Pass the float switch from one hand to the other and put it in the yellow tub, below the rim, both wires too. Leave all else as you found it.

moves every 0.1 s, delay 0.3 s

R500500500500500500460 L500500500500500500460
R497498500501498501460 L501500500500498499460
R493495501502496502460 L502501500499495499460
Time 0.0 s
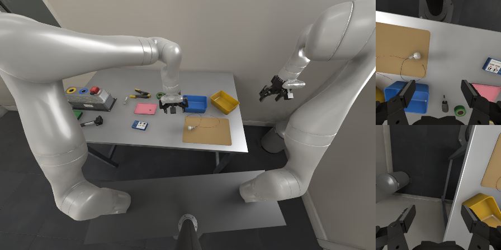C557 R615626381500600500400500492085e574520319 L482630361500600500400500492085e434521306

R489492502504493504500 L502501499498491498460
R484490503505490505460 L504502499497487496467
R482487502506488506461 L504502499497485495500
R479486503507487507500 L504503499497484495500
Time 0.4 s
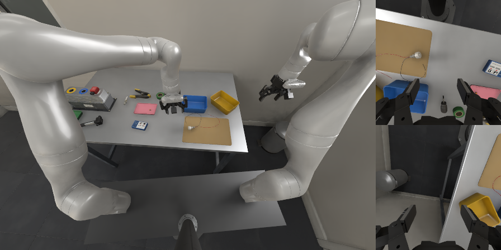C557 R613625381498600502401498487079e574519318 L482630361501600499401501486066e434521306

R480485502507486507500 L505503499497483495500
R477485503507486507500 L505502499497483495500
R478485503508486508500 L505502499497483495500
R478485503508486508500 L505502499497483494500
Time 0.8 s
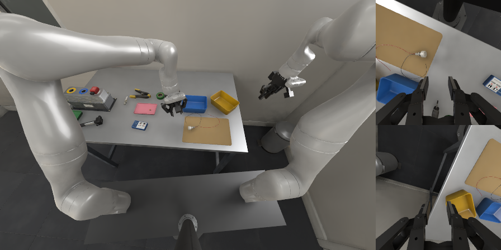C557 R604619382487599511406491468034e577515310 L484631361509600496407507463040e433521306

R479485503507486507500 L505502499497483494500
R478485502507486507500 L505502499497483495500
R479485503507487508500 L506502499497484495500
R478484503507486508500 L505503499497484495500
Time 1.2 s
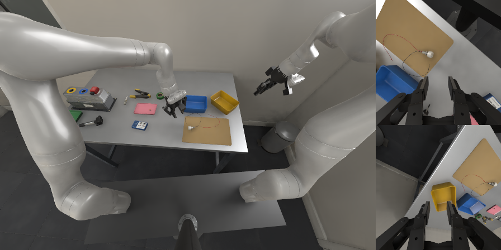C557 R595612383473595517416486447034e580513304 L487632360518598495421511439040e432521306

R478485503507486508500 L505502500497483495500
R479485502507486508500 L505502499497483494500
R479485502507486507500 L505502499497483494500
R477485503507486508500 L504503499497483495500
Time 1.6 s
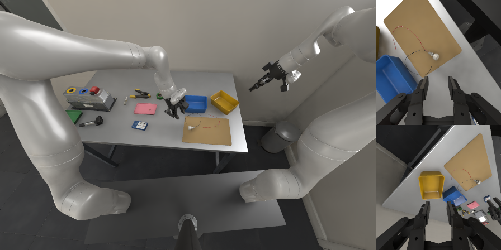C557 R585605385459589520432484428034e582512302 L489633360527596496441513421040e430520305

R479486503507486508500 L505502499497484495500
R479486502507486508500 L505502499497484495500
R478485502507487508500 L505502499497483495500
R478485502507487507500 L506503499497483495500e502497492
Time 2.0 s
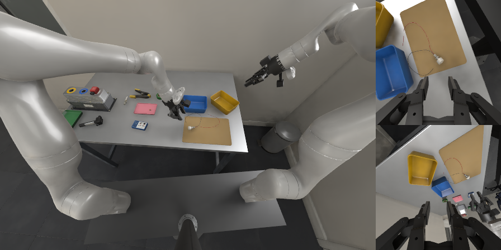C557 R575598386445581518451486414034e584512303 L491634360535594500465513407040e429519303

R478486502507486507500 L506507499497483495500
R479485502508486508500 L508511498497483495500
R479485502507486508500 L509515498497483495500
R478485502507486508500 L511519498498484495500
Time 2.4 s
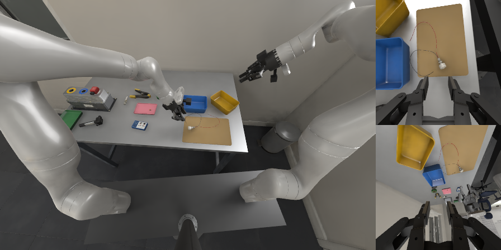C557 R565592386433573514472492404034e586514306 L494636359542591505491509401040e429517300

R479487502506487507500 L512521498498484495500
R483488502506488506500 L512522497497484495500
R485489501505490506500 L509518498498487496500
R489492501504493505500 L506513499499491497500
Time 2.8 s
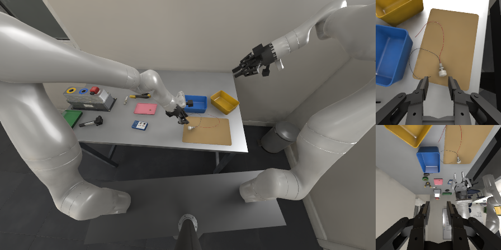C557 R555585387423563506494501400034e588516311 L498643359546588512518505402040e430518301

R493495500502495503500 L504506499500495498500
L501503499
R499501500
hold
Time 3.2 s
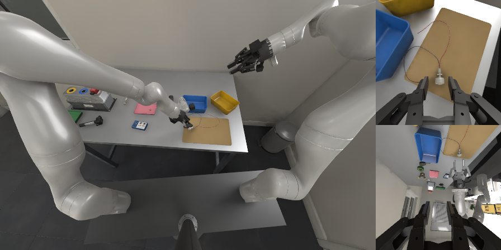C557 R550580388418558499507508401034e589518316 L502650358548586518535500406040e431520305

L500500500500500500484
L504502501
L510505502500501500500
L513511503
L512517504
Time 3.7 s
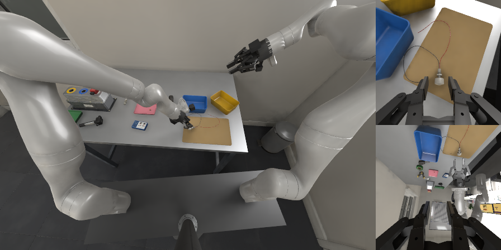C557 R549580388418557498508508401034e589518317 L502651358548586519536500407040e431521306

L510520503
L508518502
L504514502
L502510501
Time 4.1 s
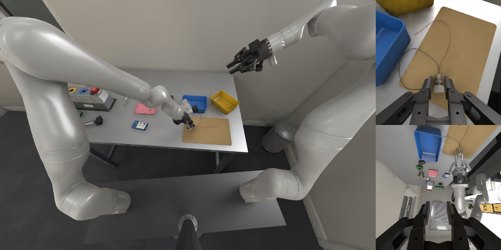C557 R549580388418557498508508401034e589518317 L507655359548586518535500406024e435524311

L501506500
hold
hold
L500500500500500500476
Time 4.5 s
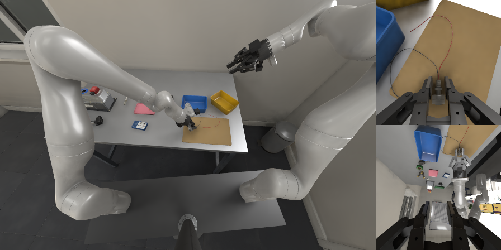C557 R549580388418557498508508401034e589518317 L509662360548586518535500406024e436529318

hold
hold
hold
hold
hold
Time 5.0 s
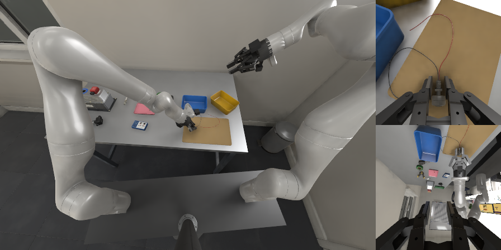C557 R549580388418557498508508401034e589518317 L509663360548586518535500406024e435529318

hold
hold
L500493500
L500485500
L501474500500501500500
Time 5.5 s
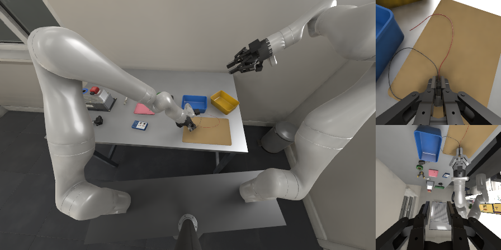C557 R549580388418557498508508401034e589518317 L509663360548586518535500406008e435529318

L501468500
L501458502501502500500e504480464
L501452502501504500500
L502449502501504500500
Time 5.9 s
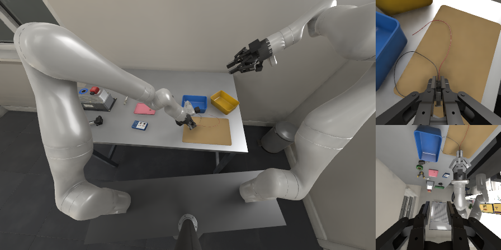C557 R549580388418557498508508401034e589518317 L509656360549586518535500406008e436525313

L502449502501504500500
L502448502502505499500
L502448503502505499500
L503449503501505500500
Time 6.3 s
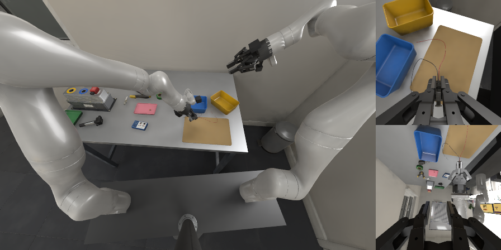C557 R549580388418557498508508401034e589518317 L510636361550585517530501405008e435517297

L504448504501505500500
L506449507501505499500
L509452511501505499500
L516457519501505499500
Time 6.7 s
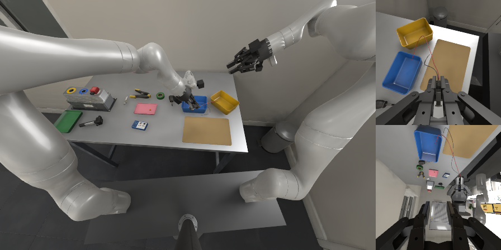C557 R549580388418557498508508401034e589518317 L511613361552584516524504403008e431513288

L523464526501505499500
L529479532501505499500e524517534
R499500500 L532490535502505499500
R494504500 L530497532502504499500
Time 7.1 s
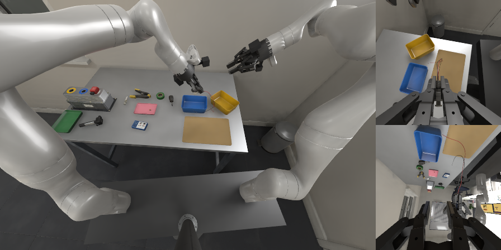C557 R549580388418557498508508401034e589518317 L515590367554583514517506402008e431513289

R488508500500500500485 L525499527501502498500
R483511500 L518499520501502498500
R482512500 L512500513
R481512499 L506500506
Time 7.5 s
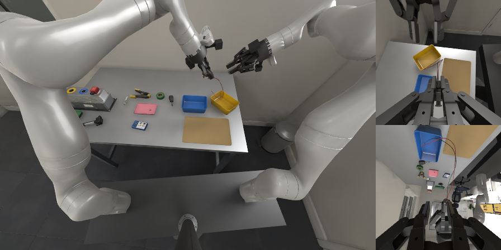C557 R548581388418557498508508401034e589518316 L527584380555583512509508401008e442522304

R483511500
R488506500 L500500501
R492503499
hold
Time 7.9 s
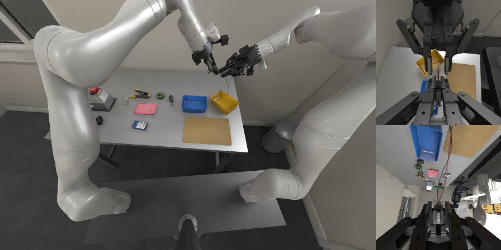C557 R540586387418557498508508401021e586518317 L533583387556582511508509401008e446528311

R499500500
hold
R500499500500500500481
hold
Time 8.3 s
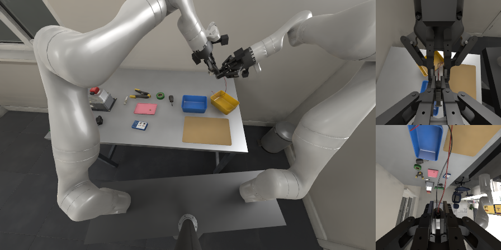C557 R536588387418557498508508401019e585518316 L533583387557582512508509401008e446528311

hold
hold
R500500500
hold
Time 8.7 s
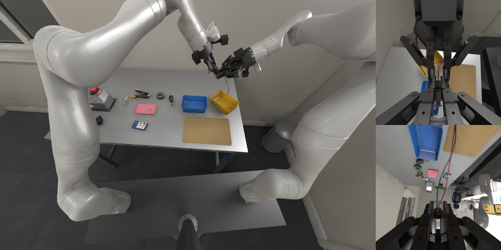C557 R536588387418557498508508401019e585518316 L533583387557582512508509401008e446528311

hold
hold
hold
hold
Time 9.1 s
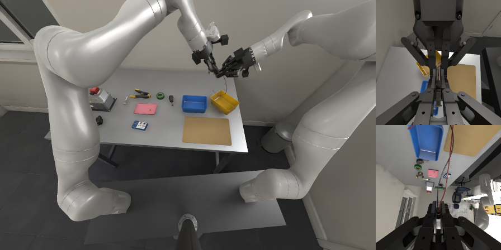C557 R536588387418557498508508401008e585518316 L533583387557582511508509401008e446528311

L500500500500500500521
hold
hold
hold
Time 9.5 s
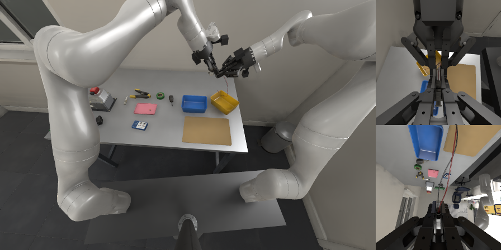C557 R536588387418557498508508401008e585518316 L533583387557582512508509401008e446528311

hold
hold
hold
hold
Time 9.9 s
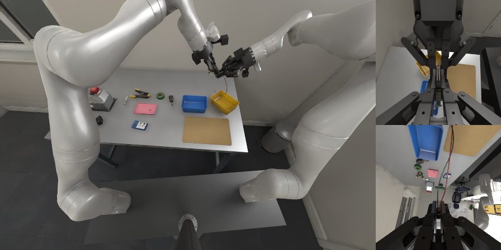C557 R536588387418557498508508401008e585518316 L533583387557582512508509401012e446528311

L499498500
L495491499
L488483498
L476478497
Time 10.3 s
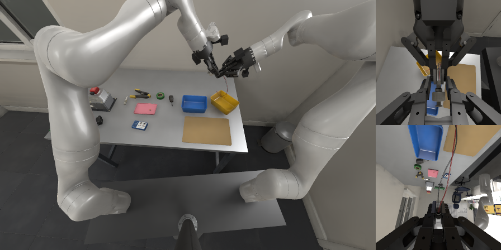C557 R536588387418557498508508401008e585518316 L533583387557582512508509401030e446528311

L466481496
L456491496
L453499496
L453502497
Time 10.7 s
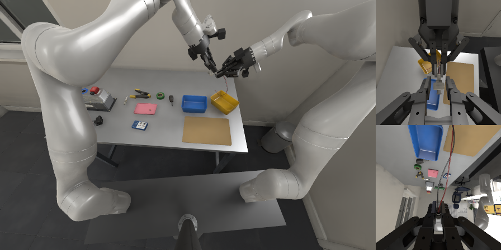C557 R536588387418557498508508401008e585518316 L527577386557582512508509401030e443525309

L458501497
L469501497
L481501498
L493501499
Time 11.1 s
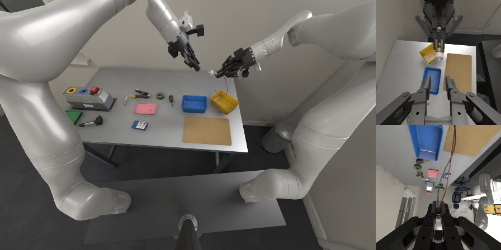C557 R536588387418557498508508401008e585518316 L507575384557581512508509401030e431519303

L498500500
hold
hold
hold
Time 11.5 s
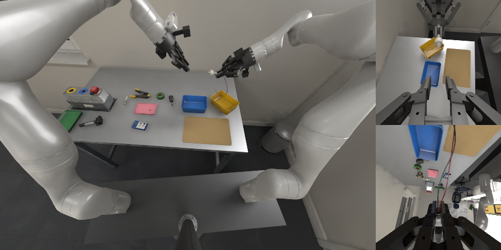C557 R536588387418557498508508401008e585518316 L497575383557581512508509401030e426517300

R502501502500503500500 L500500500
R504504505500506500500
R507506507499508500500
R509508510498511500500
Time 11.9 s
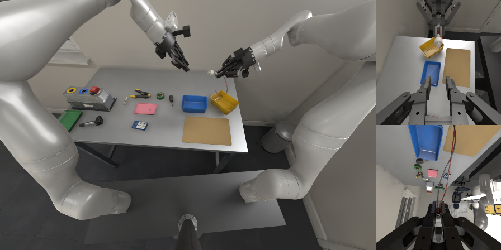C557 R536588387418557498508508401008e585518316 L497575383557582512508509401030e426517300

R511510513498515501500
R512512515498517501500
R513513515497519500500
R513513515497519500500
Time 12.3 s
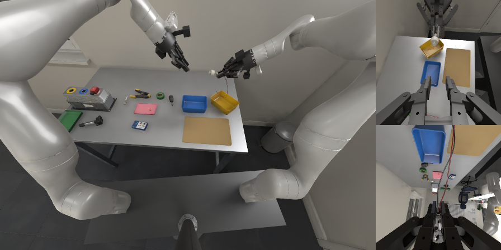C557 R539591391418557507496506400008e585517314 L497575383557582511508508401030e426517300

R512513514498517500500
R511516513498514500500
R508522510499510500500
R506530507500506500500
